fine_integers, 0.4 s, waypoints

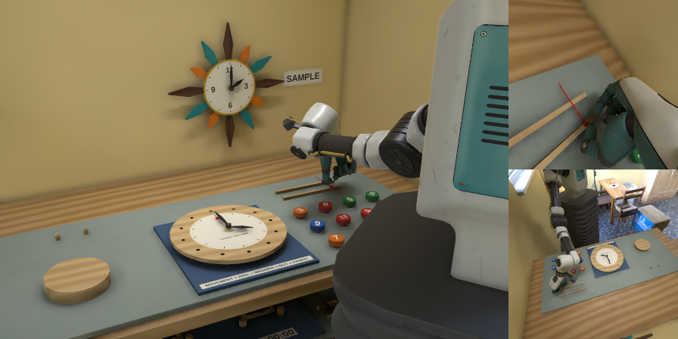R 419 -651 31, -1 0 -100, -15 -99 0, 8, tips 18 30 106, 18 63 108, 7 44 74, -10 40 66, -21 39 60. Base. Camera -30 601 590, 45 -82 -37, -88 -48 0
41897,-65053,3141,-31302,2348,98,801,1752,3042,10634,1782,6334,10821,670,4351,7382,-1021,4028,6611,-2118,3881,5987,0,0,0

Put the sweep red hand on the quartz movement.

41969,-64926,1692,-31315,2324,86,824,1758,2985,10662,1779,6317,10821,669,4356,7397,-1027,4036,6564,-2084,3883,5986,6,6,-6
